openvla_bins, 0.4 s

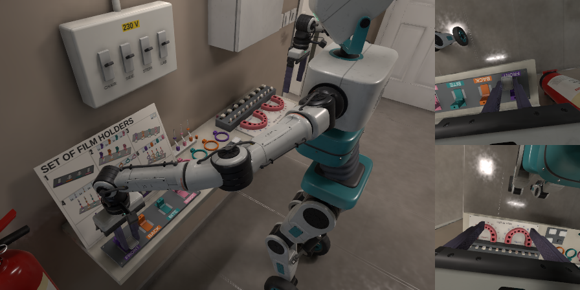R 338 -273 1256, -2 78 63, -59 50 -63, 128. L -263 287 843, -1 77 64, -62 50 -61, 30. Base. Camera 795, 2 -78 -63

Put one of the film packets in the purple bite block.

128 128 128 128 128 128 255 122 139 128 128 124 125 55 128 128 128
